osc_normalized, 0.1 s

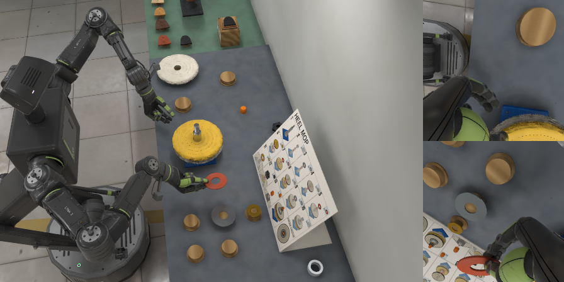R 563 -246 954, 100 -1 -9, -9 1 -100, 0, tips 14 40 124, 23 52 126, 7 57 124, -10 43 56, -22 42 51. L 468 107 919, 66 -59 -47, 35 -31 88, 37, tips 15 -21 124, 23 -73 125, 6 -73 125, -10 -40 66, -21 -39 59. Base. Camera 498 -975 2182, 7 59 -80, 99 -15 -2

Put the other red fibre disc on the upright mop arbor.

[-0.011, 0.119, 0.050, -0.012, -0.008, 0.104, 1.00, 0.000, 0.000, 0.000, 0.000, 0.000, 0.000, 0.000, 0.000, 0.000, 0.000, 0.000, 0.000, 0.000, 0.000, 0.000, -0.021, 0.147, -0.016, -0.001, 0.000, 0.102, 0.21, 0.000, 0.000, 0.000, 0.000, 0.000, 0.000, 0.000, 0.000, 0.000, 0.000, 0.000, 0.000, 0.000, 0.000, 0.000, 0.000, 0.000, 0.000]
